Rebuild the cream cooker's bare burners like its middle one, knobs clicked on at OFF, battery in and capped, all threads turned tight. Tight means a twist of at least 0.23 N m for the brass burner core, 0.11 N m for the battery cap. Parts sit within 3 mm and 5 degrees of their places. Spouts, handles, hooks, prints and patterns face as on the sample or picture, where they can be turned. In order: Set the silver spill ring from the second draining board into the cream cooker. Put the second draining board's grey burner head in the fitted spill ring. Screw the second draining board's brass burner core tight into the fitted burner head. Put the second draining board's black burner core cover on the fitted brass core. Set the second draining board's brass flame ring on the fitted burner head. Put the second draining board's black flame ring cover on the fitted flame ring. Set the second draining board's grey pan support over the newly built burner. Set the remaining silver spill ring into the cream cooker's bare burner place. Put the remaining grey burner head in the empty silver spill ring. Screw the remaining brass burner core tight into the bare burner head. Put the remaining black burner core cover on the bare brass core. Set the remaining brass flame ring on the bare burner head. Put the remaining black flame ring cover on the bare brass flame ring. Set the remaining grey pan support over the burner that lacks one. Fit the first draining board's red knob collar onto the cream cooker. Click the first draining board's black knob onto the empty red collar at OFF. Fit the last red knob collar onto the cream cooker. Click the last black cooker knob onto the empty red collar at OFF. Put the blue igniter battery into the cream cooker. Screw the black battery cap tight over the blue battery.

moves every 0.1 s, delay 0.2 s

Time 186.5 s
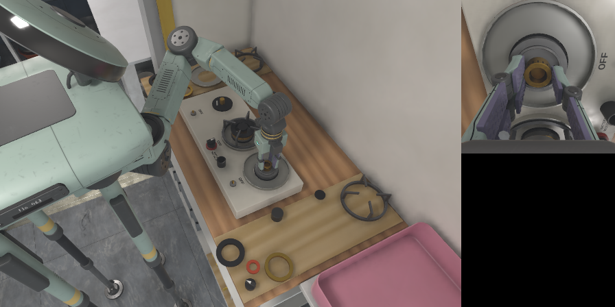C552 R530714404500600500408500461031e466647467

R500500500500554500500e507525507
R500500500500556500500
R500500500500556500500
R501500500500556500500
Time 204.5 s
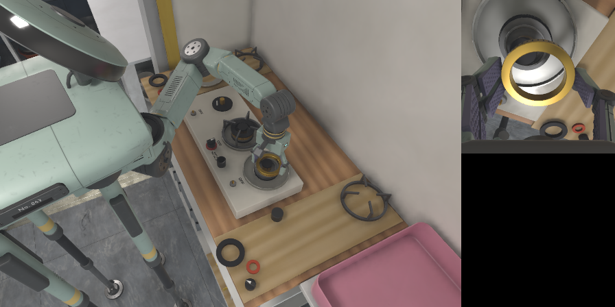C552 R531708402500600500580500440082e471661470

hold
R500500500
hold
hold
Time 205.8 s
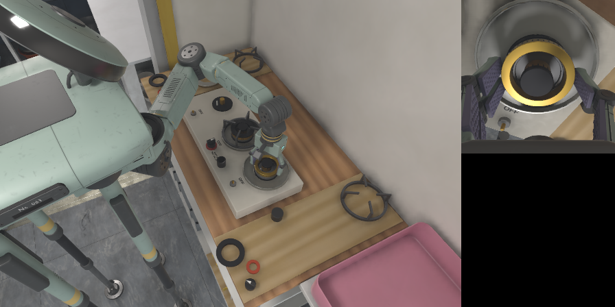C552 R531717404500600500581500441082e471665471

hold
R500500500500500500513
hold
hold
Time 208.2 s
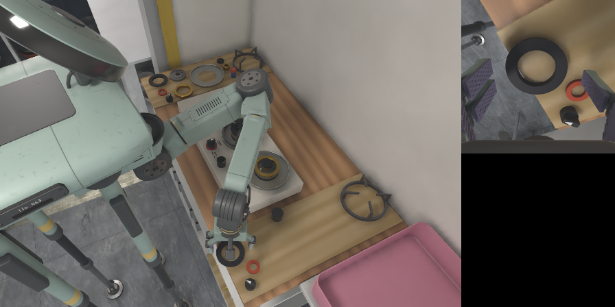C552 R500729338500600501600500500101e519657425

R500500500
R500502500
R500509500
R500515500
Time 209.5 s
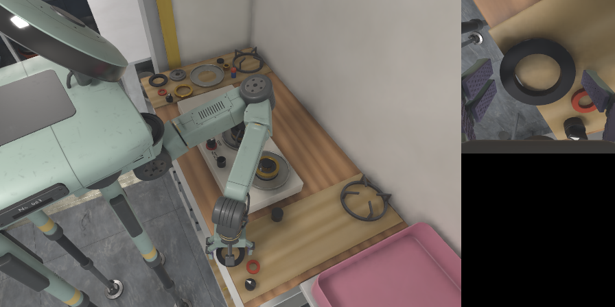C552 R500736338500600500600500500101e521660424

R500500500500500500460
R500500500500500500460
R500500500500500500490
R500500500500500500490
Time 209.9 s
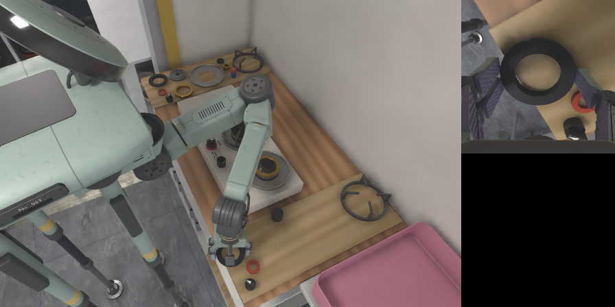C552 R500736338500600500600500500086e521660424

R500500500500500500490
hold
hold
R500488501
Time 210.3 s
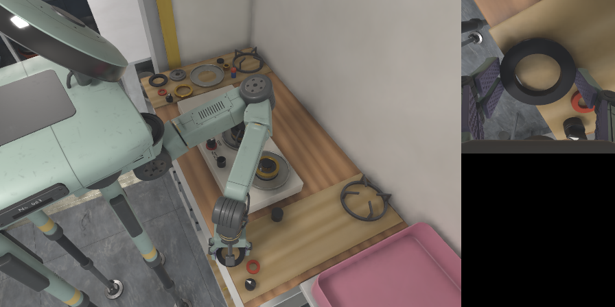C552 R500736338500600500600500500086e521660424

R502474504
R507461514
R512455526
R517458537
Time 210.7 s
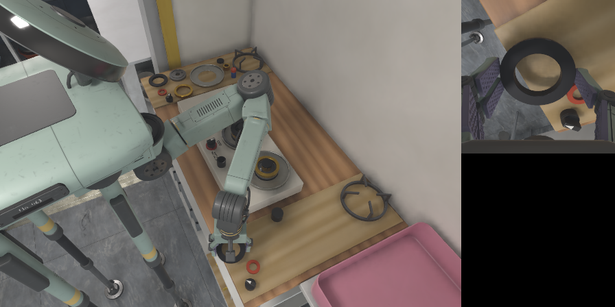C552 R501726340501600500600499500086e517656429

R520466545
R522475549e466511545
R525479553
R525485554
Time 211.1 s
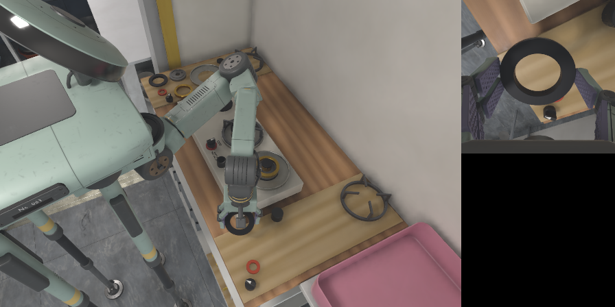C552 R509711358500600499600500500086e503656448

R525489555e461511533
R526492556501500500500e456499529
R526495556e459499524
R525500555e460494518
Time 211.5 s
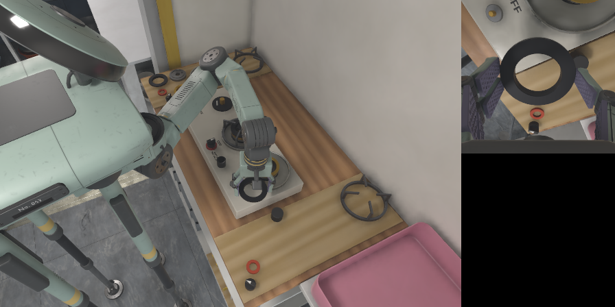C552 R520706381500600499600500500086e485660463

R524506553e465496514
R517514539e478504510
R510520522
R505515508
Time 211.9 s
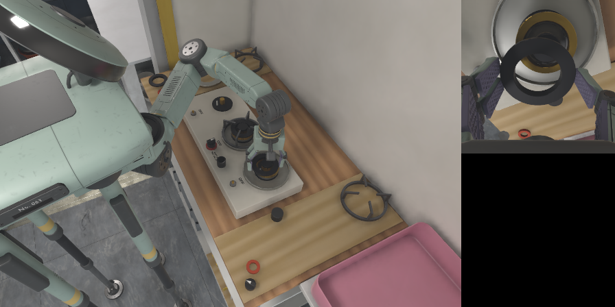C552 R530709403500600499600500500086e472661470

hold
hold
hold
R500500501
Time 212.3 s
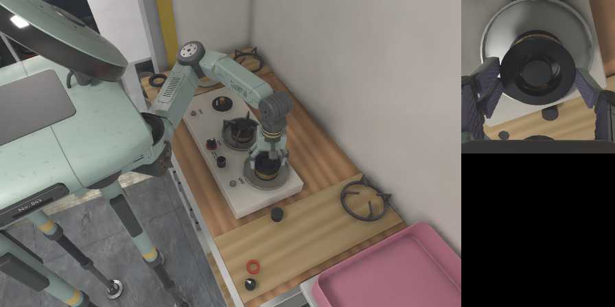C552 R531712404500600500600500500086e471663471

R500501501
R500503500
R500504500
R500504500
R500504500
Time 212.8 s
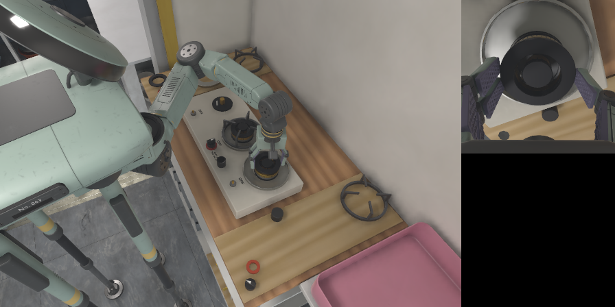C552 R531713404500600500600500500086e471663471

R500503500
R500503500
R500503500
R500502500
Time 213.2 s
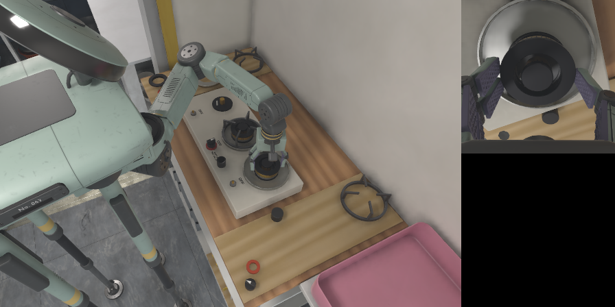C552 R531715404500600500600500500086e471664471

R500499500
R500498500
hold
hold
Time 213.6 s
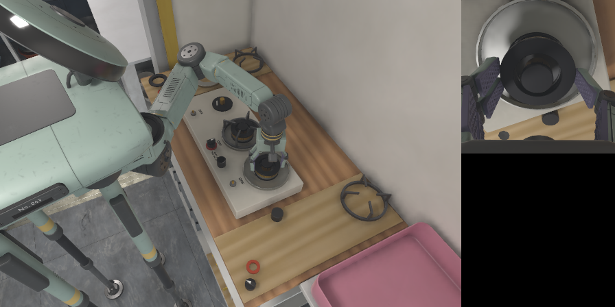C552 R531715404500600500600500500086e471664471

hold
hold
R500499500500500500522
hold
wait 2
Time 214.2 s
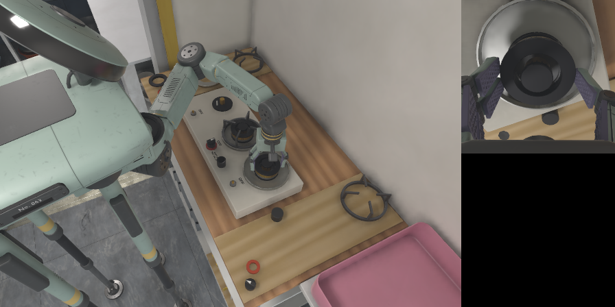C552 R531715404500600500600500500087e471664471

hold
R499500500
hold
hold
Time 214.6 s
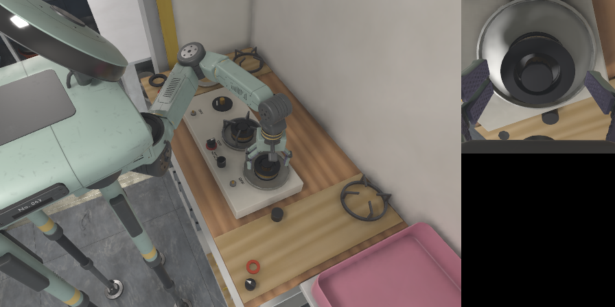C552 R531715404500600500600500500108e471664471

hold
R502487499500500500460
R508474498500502500460
R526470493500511500460
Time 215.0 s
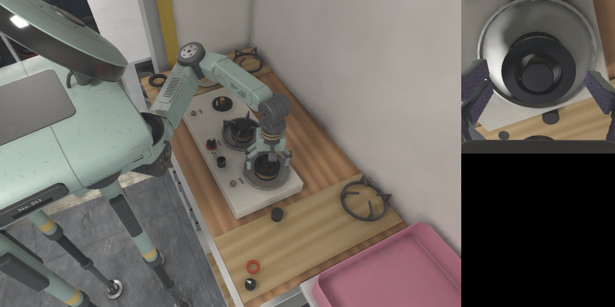C552 R531711404500600500600500500108e471663471

R545475487500522500500
R557486482500532500500e549495473
R561496481500539500460e547491469
R562504482501543499460e546498467
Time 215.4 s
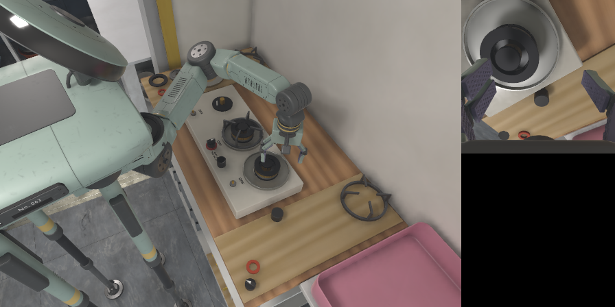C552 R551702398499600499593501463090e486659463

R562509482500543498460
R562514481500544499460
R562518482500544499460
R560521482500544498465
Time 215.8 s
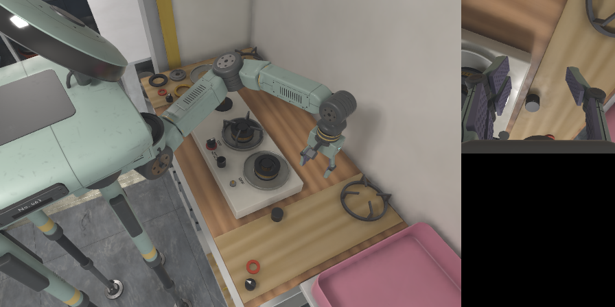C552 R577706390498600500553501415054e506661447

R556523484500542498500
R545524487500535498500
R531522491500525498500
R516514496501513498500
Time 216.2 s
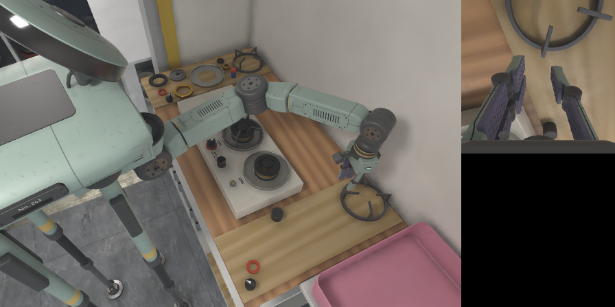C552 R597714384498600499504500400023e520668429

hold
R501501501
R500500501500500499500
R500502501
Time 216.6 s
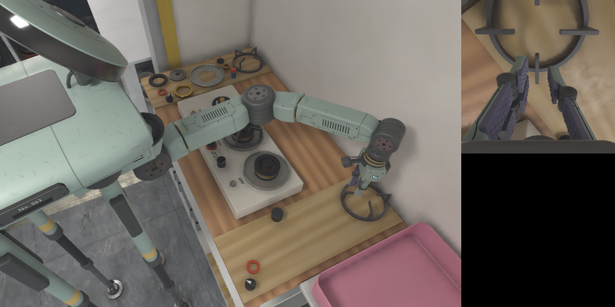C552 R601718383500600500493500400023e522669426

R500510501
R501519501
R501520500
R500516500
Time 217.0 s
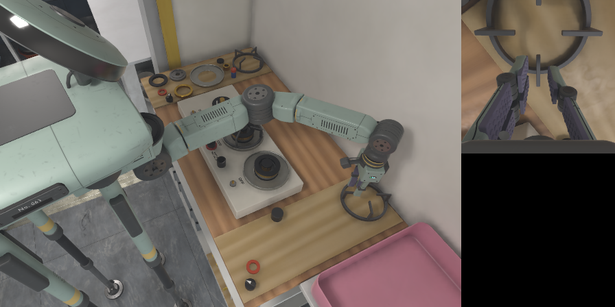C552 R601722383500600500493500400023e522671426

hold
R500502500
hold
hold
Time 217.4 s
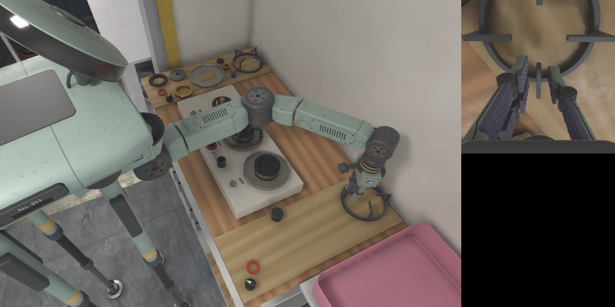C552 R601726383500600500493500400023e522673427

R500500500500499500477
hold
hold
hold
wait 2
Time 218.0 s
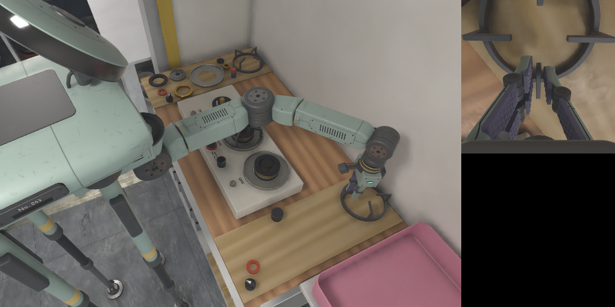C552 R601726383500600500493500400006e522673427

hold
hold
hold
hold
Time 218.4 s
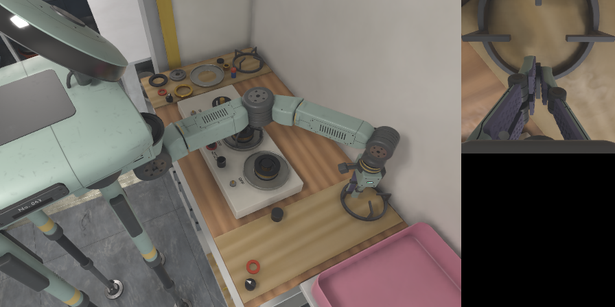C552 R601726383500600500493500400005e522673427

hold
hold
R497488501
R491474502500499500500
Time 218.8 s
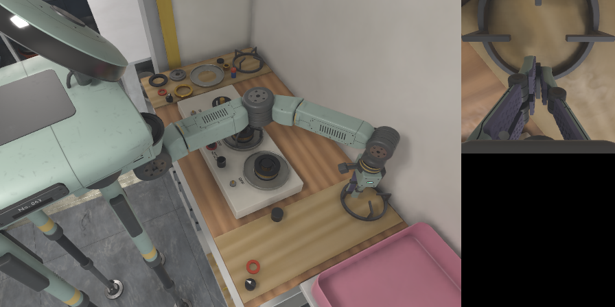C552 R601726383500600500493500400005e522673427

R476462503499493500500
R459457505499486500500
R449461508500479499500
R444466509500474500500
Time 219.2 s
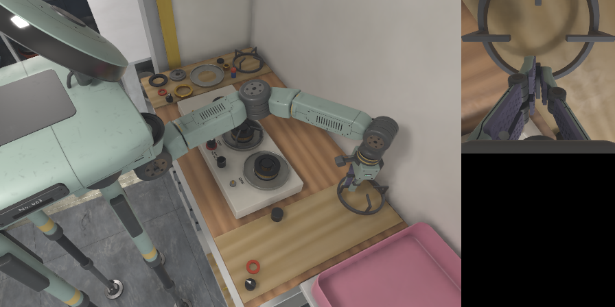C552 R591713385500600500503500400005e517667434

R443472508500472501500
R440474508500471501500
R439478509500471500500
R439481509499471500500
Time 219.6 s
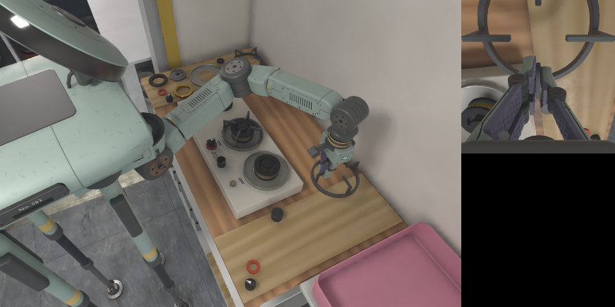C552 R564699389500600500547500412005e503659449

R437484509499471501500
R438490509500472501500
R441504508500471501500
R449518507500472501500
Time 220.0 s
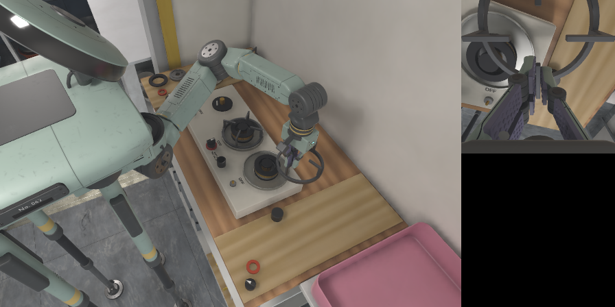C552 R541694392500600500576500435005e485652461

R469528504500477501500
R489530502500484500500
R499520500500491500500
hold
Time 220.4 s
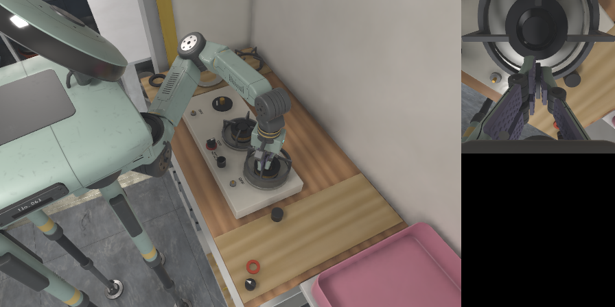C552 R527705394500600500593500464005e474653467

hold
hold
hold
R500500501499500500500
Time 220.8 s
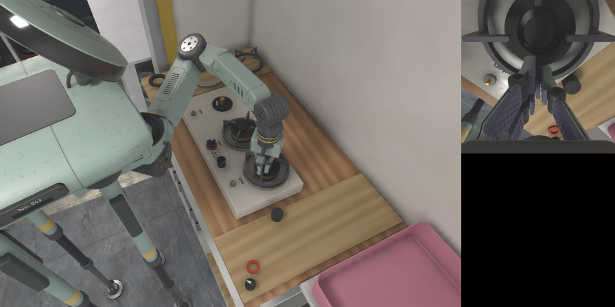C552 R527706394500600499594500467005e473653467

R500500501498500501500
R500501501
R500502500
R500502500
R500501501
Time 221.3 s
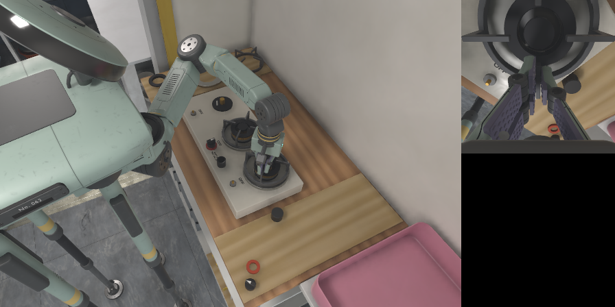C552 R527707394499600497594500467005e473655468

R500502502
R500503501
R500504499502500499500
R499504498504500499500
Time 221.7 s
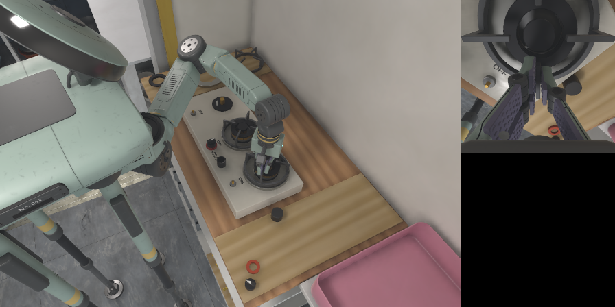C552 R527709395499600497594500467005e473656468

R499503498
R500503499
hold
hold
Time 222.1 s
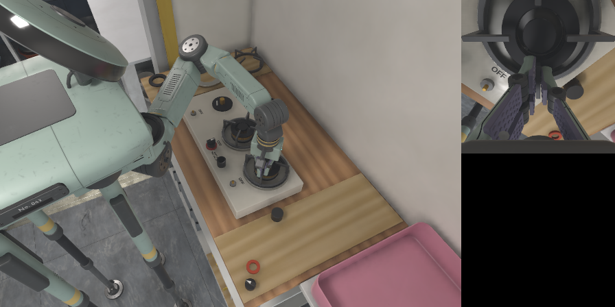C552 R527711394500600500594500467005e474655467

R500501500500500500512
hold
hold
hold
